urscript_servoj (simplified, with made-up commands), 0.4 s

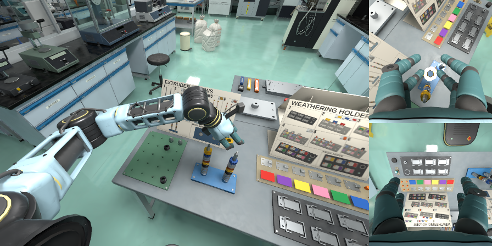R joints 17 112 2 107 -63 101 107, 360 -427 432, 0 0 -100, 0 100 0, 112, tips 19 -66 131, 19 66 131, -19 66 131, -19 -66 131. L joints 65 34 -68 111 65 -65 101, 492 -28 276, 32 -55 -77, -87 -50 -1, 37, tips 19 27 131, 19 -26 131, -19 -20 133, -19 21 133. Torso joints 773. Base. Head 19 46. Camera 130 24 686, 66 23 -72, 32 -95 0
right: servoj([0.2924, 1.9605, 0.0354, 1.8757, -1.1029, 1.7679, 1.8706])
right: rq_move(0)
right: set_thumb([0.019, -0.066, 0.131])
right: set_index([0.019, 0.066, 0.131])
right: set_middle([-0.019, 0.066, 0.131])
right: set_ring([-0.019, -0.066, 0.131])
left: servoj([1.1348, 0.5900, -1.1790, 1.9319, 1.1401, -1.1352, 1.7639])
left: rq_move(171)
left: set_thumb([0.019, 0.027, 0.131])
left: set_index([0.019, -0.026, 0.131])
left: set_middle([-0.019, -0.020, 0.133])
left: set_ring([-0.019, 0.021, 0.133])
set_torso([0.773])
set_base([0.000, 0.000, 0.0000])
set_head([0.3287, 0.8005])

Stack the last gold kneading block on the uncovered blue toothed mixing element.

right: servoj([0.2919, 1.9608, 0.0365, 1.8762, -1.1014, 1.7676, 1.8716])
left: servoj([1.1395, 0.5003, -1.1987, 1.9199, 1.1323, -1.1454, 1.7667])
left: rq_move(172)
left: set_thumb([0.019, 0.027, 0.132])
left: set_middle([-0.019, -0.011, 0.130])
left: set_ring([-0.019, 0.011, 0.131])
set_base([0.000, 0.000, 0.0004])
